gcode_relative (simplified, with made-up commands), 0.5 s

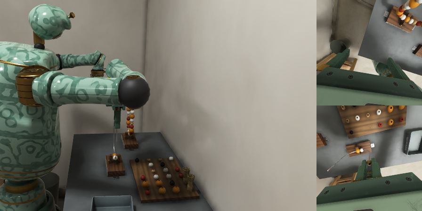R 364 -128 220, 0 0 -100, -12 -99 0, 15. L 360 333 215, 0 -1 -100, 1 -100 1, 110. Base. Camera 123 -1173 583, 35 90 -25, 94 -35 6

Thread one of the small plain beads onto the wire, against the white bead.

T1 G91 G1 X0.4 Y0.1 Z-13.7 A0.0 B0.0 C0.0 S0.0
